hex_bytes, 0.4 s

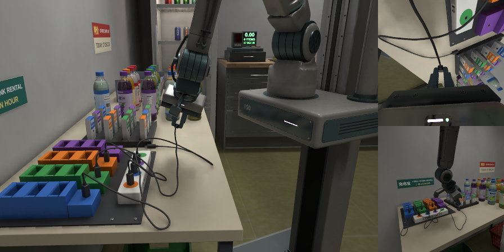R -34 244 809, -19 80 56, -95 -30 10, 12. Base. Camera 357, 0 30 95, 100 0 0

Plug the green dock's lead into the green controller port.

8D89A27DE945A8DA7DFFF800800800
